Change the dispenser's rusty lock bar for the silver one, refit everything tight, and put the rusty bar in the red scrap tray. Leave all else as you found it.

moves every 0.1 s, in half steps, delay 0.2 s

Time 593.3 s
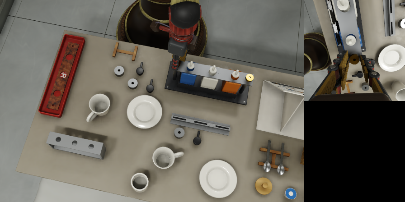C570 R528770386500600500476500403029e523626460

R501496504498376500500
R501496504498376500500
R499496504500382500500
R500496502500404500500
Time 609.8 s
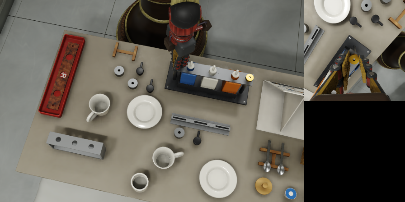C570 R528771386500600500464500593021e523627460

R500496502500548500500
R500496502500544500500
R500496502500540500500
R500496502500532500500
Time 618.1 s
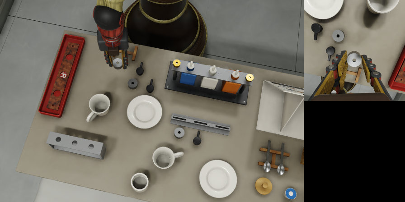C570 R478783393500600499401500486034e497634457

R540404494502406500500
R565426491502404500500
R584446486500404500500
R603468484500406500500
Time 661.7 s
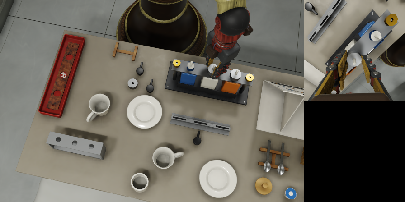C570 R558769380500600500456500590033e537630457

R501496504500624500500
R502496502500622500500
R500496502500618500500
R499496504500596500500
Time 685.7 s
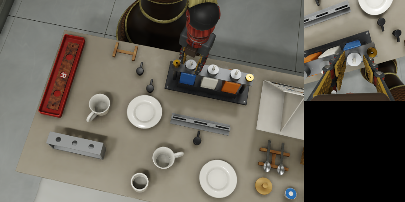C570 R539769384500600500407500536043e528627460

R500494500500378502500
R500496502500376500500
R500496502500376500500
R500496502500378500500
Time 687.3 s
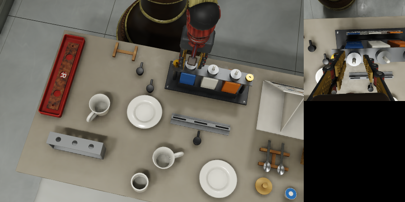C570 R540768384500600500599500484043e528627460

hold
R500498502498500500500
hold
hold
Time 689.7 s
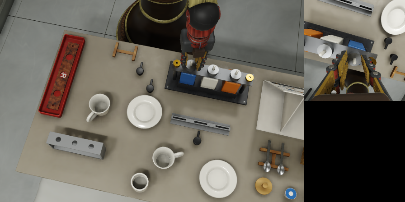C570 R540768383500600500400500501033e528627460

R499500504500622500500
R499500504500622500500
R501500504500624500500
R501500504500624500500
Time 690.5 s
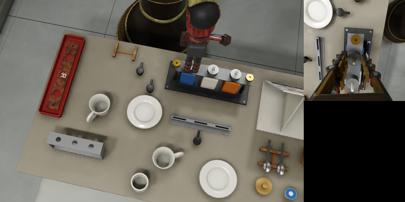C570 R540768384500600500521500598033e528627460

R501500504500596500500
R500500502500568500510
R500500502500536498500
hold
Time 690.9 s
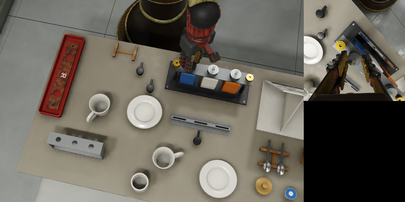C570 R540769384500600500585501552033e528627460

hold
hold
Re505496487
R499496504500494500500
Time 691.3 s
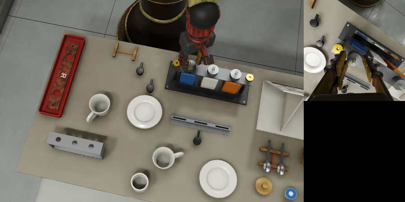C570 R540769384500600500593500537042e528627460

R501496504500468500500
R501496504500434500500
R499496504500404500500
R500496502500386500500
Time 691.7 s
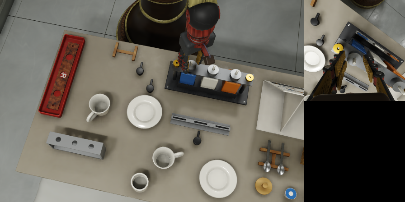C570 R540769384500600500589500545043e528627459

R500496502500378500500
R499496504500376500500
R497496504498376500500
R497496504498376500500
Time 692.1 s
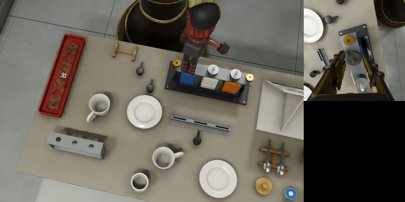C570 R540769384500600500533500594043e529627459

R498496502500376500500
R500496502500376500500
R500496502500376500500
R500496502500376500500
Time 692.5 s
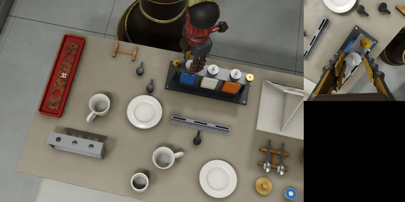C570 R539769384500600500447500585043e528627460

R500496502500376502500
R500496502500376500500
R500496502500376500500
R498496502500376500500
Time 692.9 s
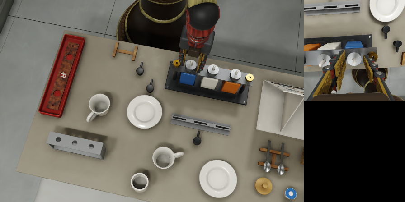C570 R540769384500600500401500512043e528627459

R500496502498376500500
R500494502498376500500
R500494502500376500500
R500496502500376502500
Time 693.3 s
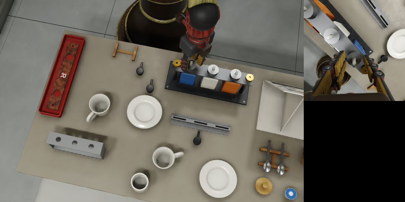C570 R539769383500600500428500430043e528627459

R502498502500376500500
R501496504500376500500
R501494504500376500500
R501496504498382500500
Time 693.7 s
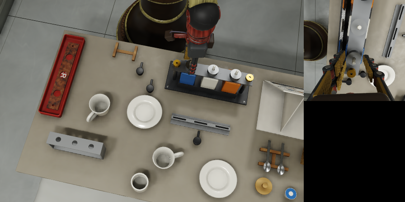C570 R540769383500600500509500400043e528627459

R499496504498404500500
R499496504500432500482
R500496502500464500500
hold
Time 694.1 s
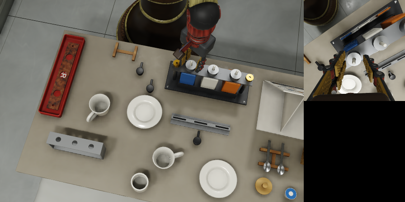C570 R540768384500600500579500438043e528627460

R500496502500498500500
hold
hold
hold
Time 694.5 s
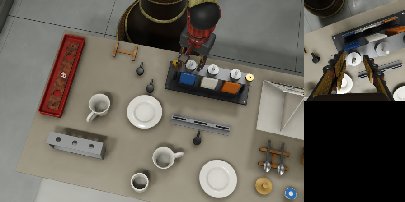C570 R540768383500600500588500452040e528627460

hold
hold
hold
hold
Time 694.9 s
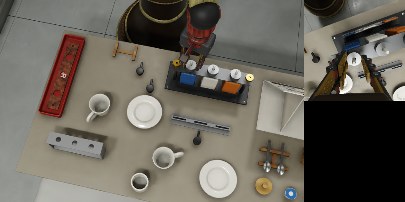C570 R540768383500600500588500452033e528627460

hold
R499496504500532500500
R499498504500568500500
R497498504500598500500
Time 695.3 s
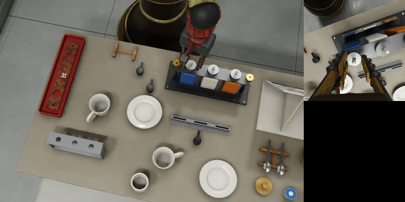C570 R540768383500600500588500452033e528627460

R497498504500612500500
R499498504500622500500
R500498502500624500500
R500498502500624500500
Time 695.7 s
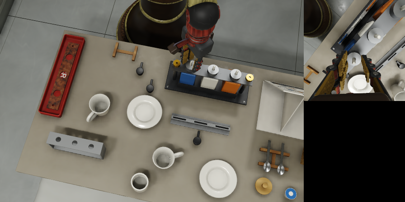C570 R540768383500600500543500410033e528627460

R499498504500624500500
R499498504500624500500
R499498504500624500500
R499498504500624498500
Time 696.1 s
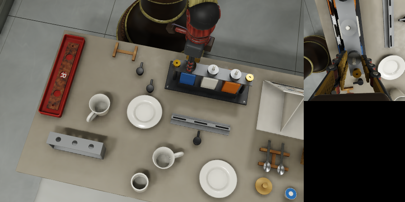C570 R540768383500600500457500410033e528627460

R499498504500624498500
R499498504500624500500
R499498504500624500500
R499498504500624498500
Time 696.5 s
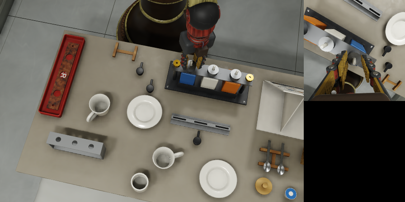C570 R539769383500600500403500477033e528627460

R499498504500624498500
R499498504500624500500
R502498502500620500500
R502498502500596500500
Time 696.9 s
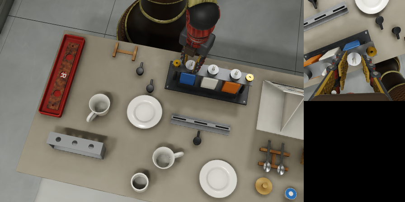C570 R539769384500600500421500561033e528627460

R499498504498572500500
R499498504498556500500
R500498502500550500500
R500498502500544500500
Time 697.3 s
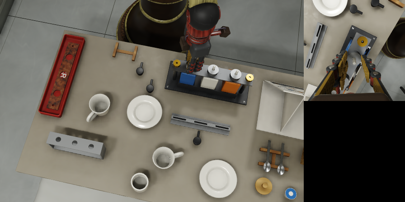C570 R540769384500600500479500598033e528627460

R500496502498540500500
R500496502498532500500
R500496502500524500500
hold
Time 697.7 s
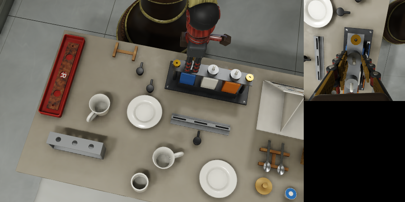C570 R540769384500600500511500599033e528627460

R500496502498506500500
hold
hold
R500496502500502500511
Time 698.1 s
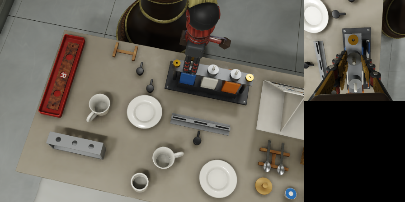C570 R540769384500600500522500598033e528627460

hold
hold
hold
hold
hold
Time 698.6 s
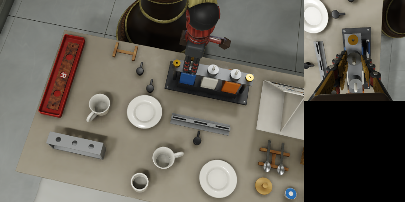C570 R540769384500600500522500598033e528627459

hold
hold
hold
hold
hold
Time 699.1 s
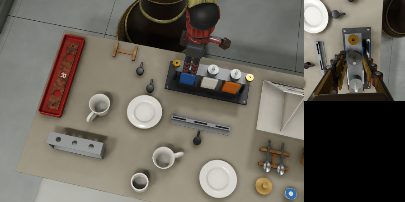C570 R540769383500600500522500597043e528627459

hold
R499488504
R499478504498498500500
R499462504498494500500
R500452502500488500500
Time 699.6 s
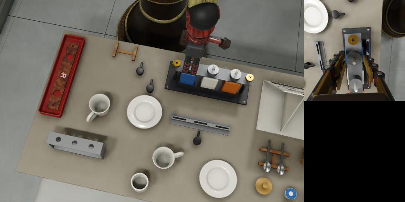C570 R540768384500600500523500597044e528627460

R502454492500482500500
R502468478500476500500
R504484458502470500500
R507492436502466500500
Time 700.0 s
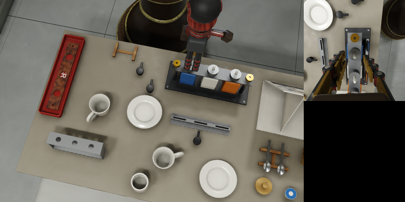C570 R540760383500600499515501599044e528623463

R511498415500456500500
R512496398498448500500
R513494386498442500500
R512496382498438500500
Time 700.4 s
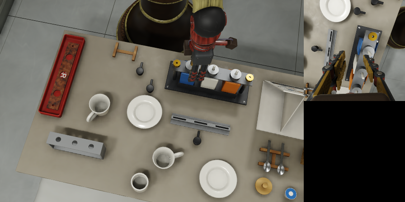C570 R541759370500600501490499599044e529629455

R514498382498438500500
R512502388496438499500
R511516406496440499500
R506536428496442499500
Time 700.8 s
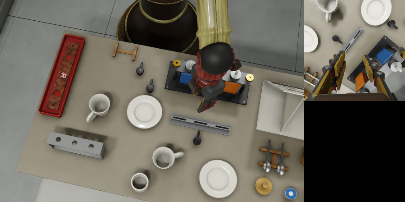C570 R544759345500600501449499586044e531644439

R505562454498442502500
R503580474498442502500
R502590492496446499500
R498586500496454499500
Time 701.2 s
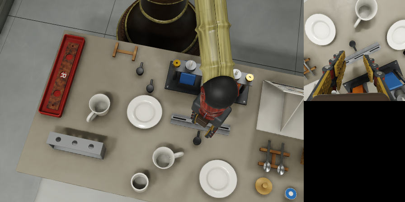C570 R546766328500600501417499556044e532662427

R497572505498466500500
R499554504498478500500
R501536504498490500500
R499522506498496500500
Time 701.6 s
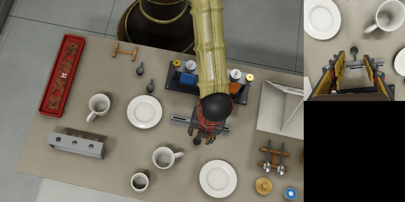C570 R546784327500600501403500526044e533673423

R499510504
hold
hold
hold
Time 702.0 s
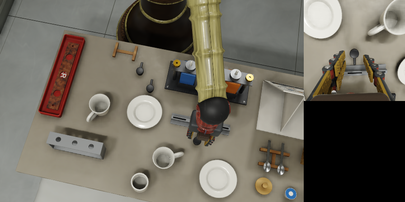C570 R546791327500600500402500521044e533676423

R499500504
R499508504
R499522504500502500500
R499532504
R499536504
